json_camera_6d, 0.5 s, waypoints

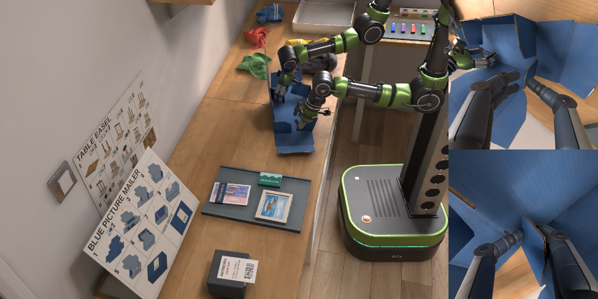R 255 -230 1929, -21 82 54, -52 37 -77, 0, tips 0 -5 142, 12 8 147, -12 8 146. L 293 -127 1664, -17 14 98, -15 97 -17, 10, tips 0 14 145, 12 -13 146, -12 -13 146. Base. Camera 1221, -10 -71 -70
{"right": {"position": [0.255, -0.230, 1.929], "rotation": [0.827, 0.442, -0.346, -0.521, 0.373, -0.768], "gripper": 0.000, "thumb": [0.000, -0.005, 0.142], "index": [0.012, 0.008, 0.147], "middle": [-0.012, 0.008, 0.146]}, "left": {"position": [0.293, -0.127, 1.664], "rotation": [0.973, 0.179, 0.147, -0.154, 0.974, -0.165], "gripper": 0.010, "thumb": [0.000, 0.014, 0.145], "index": [0.012, -0.013, 0.146], "middle": [-0.012, -0.013, 0.146]}, "base": [0.000, 0.000, 0.000]}

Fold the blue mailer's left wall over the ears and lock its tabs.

{"right": {"position": [0.256, -0.220, 1.935], "rotation": [0.831, 0.433, -0.349, -0.518, 0.378, -0.767], "gripper": 0.000, "thumb": [0.000, 0.012, 0.134], "index": [0.012, -0.012, 0.138], "middle": [-0.012, -0.009, 0.138]}, "left": {"position": [0.317, -0.009, 1.605], "rotation": [0.984, 0.138, 0.110, -0.136, 0.990, -0.029], "gripper": 0.012, "thumb": [0.000, 0.015, 0.145], "index": [0.012, -0.014, 0.146], "middle": [-0.012, -0.014, 0.146]}, "base": [0.000, 0.000, 0.000]}
